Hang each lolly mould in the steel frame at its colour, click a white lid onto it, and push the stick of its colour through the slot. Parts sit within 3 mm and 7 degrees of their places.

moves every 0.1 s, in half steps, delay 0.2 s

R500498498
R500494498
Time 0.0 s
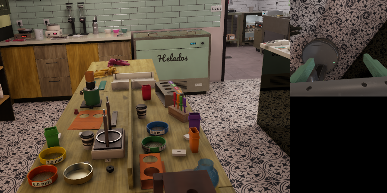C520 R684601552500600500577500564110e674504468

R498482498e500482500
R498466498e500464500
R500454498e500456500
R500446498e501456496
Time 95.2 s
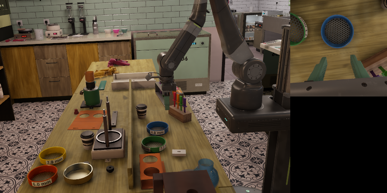C520 R520630566500600501501499600052e564490557

R516502393498506500500
R514502393
R514502393500504500500
R514508393500504500500
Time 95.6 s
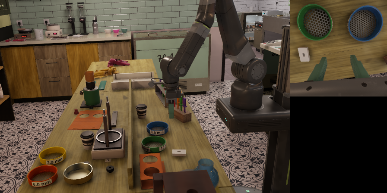C520 R523631543500600501505499600052e567491544

R513526403498504500500
R511546417498504500500
R508564443498504500500
R504574466
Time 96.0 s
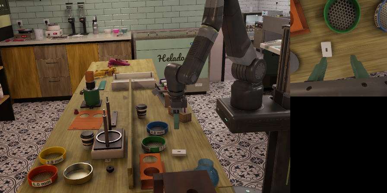C520 R527635521500600501508499600052e567496530

R502560486
R502538498
R502516502
hold
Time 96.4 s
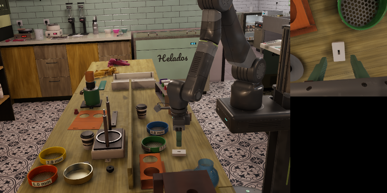C520 R527649514500600501510499600052e560505521

hold
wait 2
R501498504
R501498506
hold
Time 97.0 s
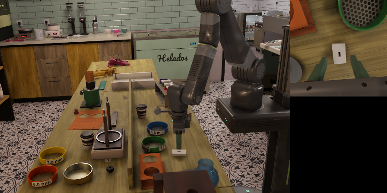C520 R527650514500600500510500600052e560505521

hold
hold
R502510502
R502520502
R502532502500502502500
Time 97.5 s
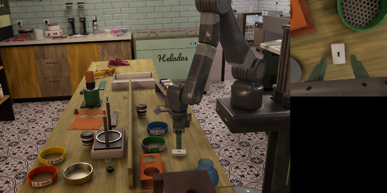C520 R527651514500600500510500600052e559506521

R502538502
R502536502
R500524500
R502512500
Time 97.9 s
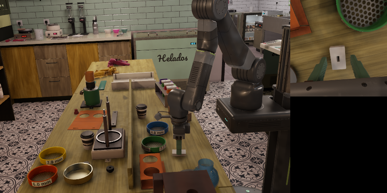C520 R527660514500600500511500599052e555512517

R502502502
hold
R502498502500500500473
hold
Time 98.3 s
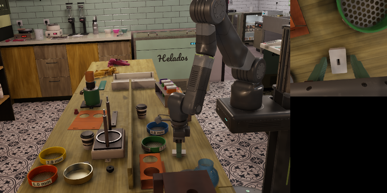C520 R527661514500600500511500599052e554513516

hold
hold
hold
hold
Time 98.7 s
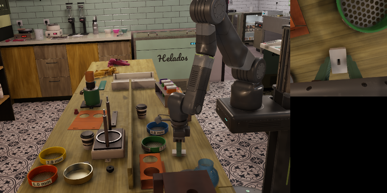C520 R527661514500600501511500599033e554513516

R502496502
R500484502
R500468502
R501440504
R501416508498498500500
R501402522
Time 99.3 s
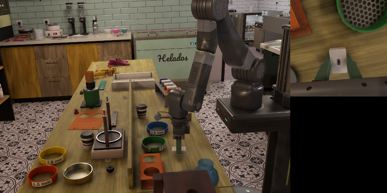C520 R527653514500600500511500599033e558507520

R497400538500496500500
R494418560
R489442581502496500500
R487470599502496498500
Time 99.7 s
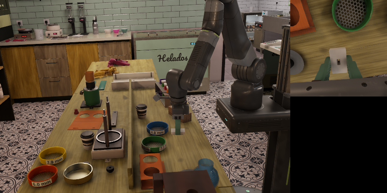C520 R526632525499600500508500600033e569493535

R485488609500496500500
R485494611500496500500
R487494611502496500500
R485496613502496500500
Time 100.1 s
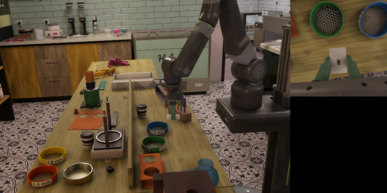C520 R523629545500600499505501600033e568489548

R485496613502496500500
R485496611502496500500
R485494611502494500500
R485494613
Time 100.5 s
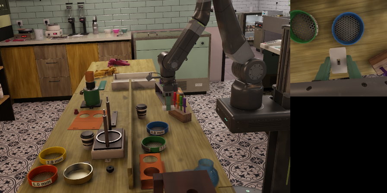C520 R519628572500600500501500600033e565489561

R487496613502496500500
R487496611502494500500
R489496612
R493496612502496502500
